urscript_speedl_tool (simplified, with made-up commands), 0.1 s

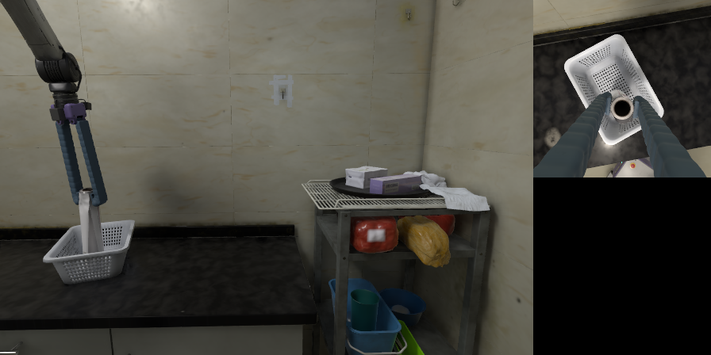R -598 228 949, 3 99 13, 96 0 -27, 48. Camera 489, 0 17 99, 100 1 0

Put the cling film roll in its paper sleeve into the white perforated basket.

speedl(in_tool([-0.008, 0.001, 0.060, 0.00, 0.00, 0.00]), a=5)
rq_move(164)
